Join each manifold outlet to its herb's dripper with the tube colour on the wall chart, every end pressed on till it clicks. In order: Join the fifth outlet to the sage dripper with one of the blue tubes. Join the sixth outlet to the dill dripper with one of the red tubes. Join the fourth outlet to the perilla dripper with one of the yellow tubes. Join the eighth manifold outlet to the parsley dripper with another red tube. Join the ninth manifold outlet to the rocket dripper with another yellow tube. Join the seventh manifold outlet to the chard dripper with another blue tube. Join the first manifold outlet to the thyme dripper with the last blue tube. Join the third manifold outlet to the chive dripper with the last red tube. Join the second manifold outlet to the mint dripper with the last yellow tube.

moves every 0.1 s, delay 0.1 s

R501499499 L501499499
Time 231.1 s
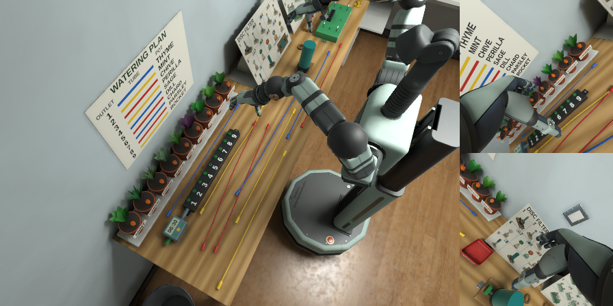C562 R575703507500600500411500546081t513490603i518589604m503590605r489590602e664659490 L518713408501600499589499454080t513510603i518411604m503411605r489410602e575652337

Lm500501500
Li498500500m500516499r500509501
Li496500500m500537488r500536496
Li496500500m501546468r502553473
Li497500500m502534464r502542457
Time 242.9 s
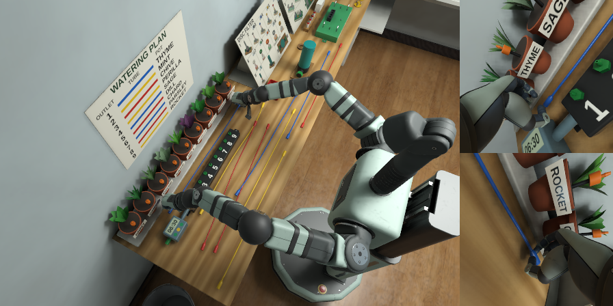C562 R514787471516594531411500546003t514527590i516547592m505538554r492535549e587704430 L447780337491598483589500454010t514477590i514445591m505464563r492466555e521695296

L501500499499500501500t500502500i500498500
L501503499497500501500
L500507499495501502500t500503500i500497500
L499510499493501503500t499503500i499497500
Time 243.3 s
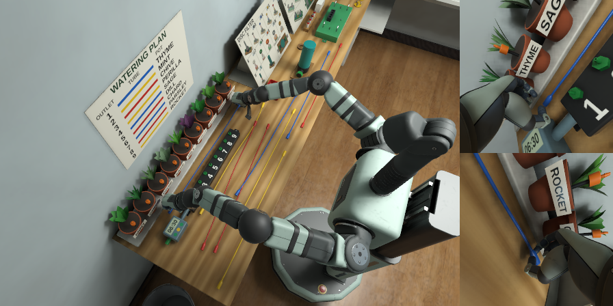C562 R514787471516594531411500546003t515527590i516547592m505538554r492536548e587704430 L446780337490597480588500453013t514479590i514443591m505464563r492466555e521695297

L499511498493501504500t499503500i499497500
L499511498493501504500t499504500i499496500
L499510499495501503500t500503500
L499509500
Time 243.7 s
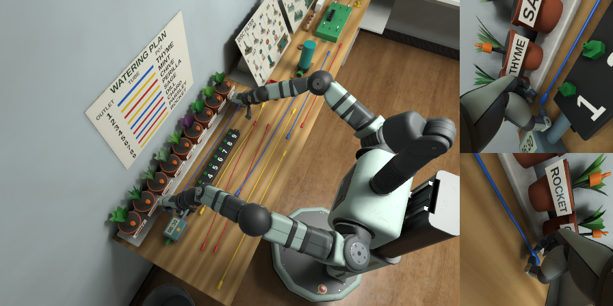C562 R514787471516594531411500546003t515527590i516547592m505538554r492536548e586704430 L445785336484594471588500452019t513483590i514438591m505464563r492466555e521698302

L499508500499500501500
L499510500
L500510499t501497500i500503500
Lt501496500i500505500
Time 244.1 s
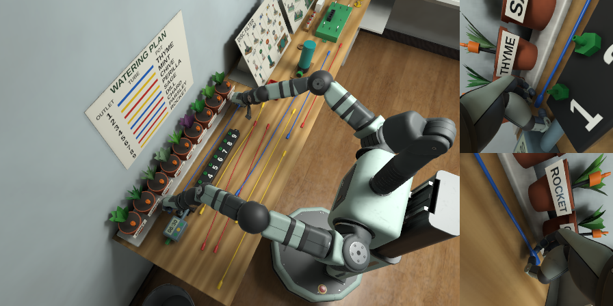C562 R514787471516594531411500546003t515527590i516547592m505538554r492536548e586704430 L444788337483594469588500452019t513483590i514438591m505464563r492466555e521702304

L502506498
Li500504500
Lt500498500i500500501
hold
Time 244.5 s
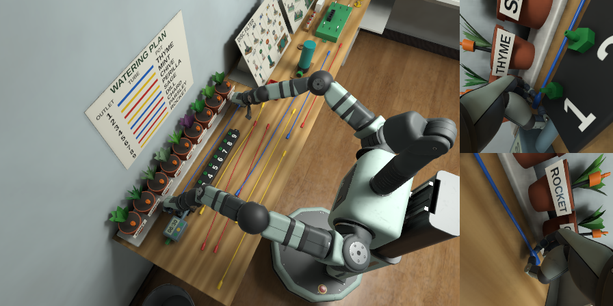C562 R514787471516594531411500546003t515527590i516547592m505538554r492536548e586704430 L444790336483594470588500452012t514479590i514444591m505464563r492466555e520703304

Lt501498500i500498500
Lt501497500i500498500
hold
Lt500497500
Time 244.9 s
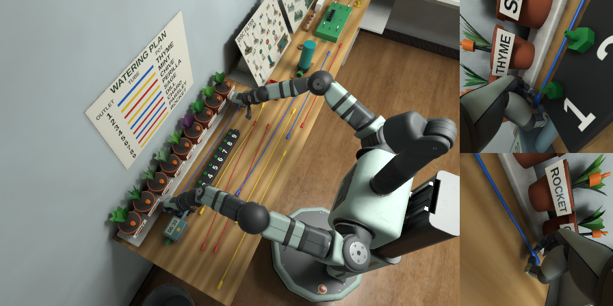C562 R514787471516594531411500546003t515527590i516547592m505538554r492536548e586704430 L444790336483594470588500452010t515476590i514443591m505464563r492466555e520703304

hold
Lt500498500
Lt500498500
hold
Lt500498500
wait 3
Lt500499500
Lt500502499i500501500m500500499
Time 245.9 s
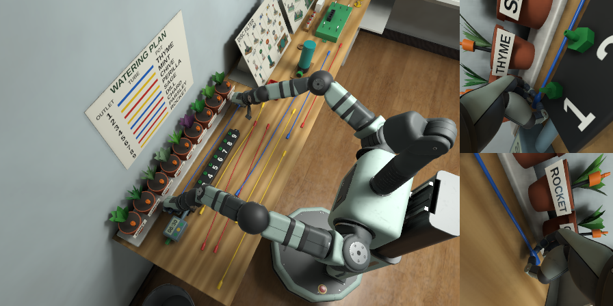C562 R514787471516594531411500546003t515527590i516547592m505538554r492536548e586704430 L444790336483594470588500452005t515471590i514443591m505464563r492466555e520703304

Lt500498498i501505499m500500498r500500498
Lt500494496i501508497m500500497
Lt501493497i502508497m500500497r500500497
Lt501494498i501506498m500500497
L501498499i501506498m500500497r500500498
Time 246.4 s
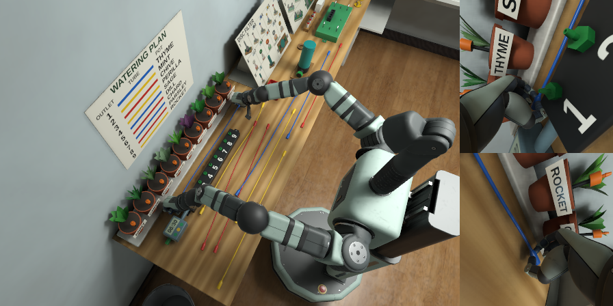C562 R514788471516594531411500546003t515527590i516547592m505538554r492536548e586704430 L444790336483594469588500452000t515469589i516448590m505464559r492466553e520703304

Lt501493498i501506498r500500498
Lt501493497i501507497m500500497r500500498
Lt500492496i501508497r500500498
Lm500500498r500500498
